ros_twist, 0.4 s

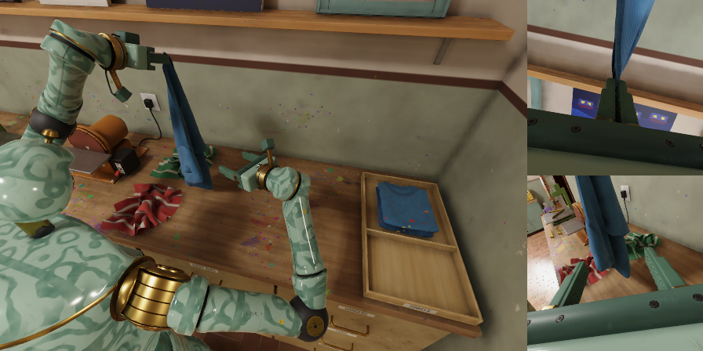R 474 -258 286, 44 87 -22, 89 -45 0, 77. L 539 -57 531, 92 -17 -35, 18 98 -1, 3. Base. Camera -17 -499 738, 70 22 -68, 29 -96 -1

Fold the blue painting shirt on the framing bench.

right_twist: {linear: {x: 0.002, y: 0.053, z: -0.025}, angular: {x: 0.01, y: -0.01, z: -0.11}}
right_gripper: {position: 0.072}
left_twist: {linear: {x: 0.021, y: 0.022, z: 0.004}, angular: {x: -0.01, y: -0.01, z: 0.54}}
left_gripper: {position: 0.006}
cmd_vel: {linear: {x: 0.000, y: 0.000}, angular: {z: 0.000}}
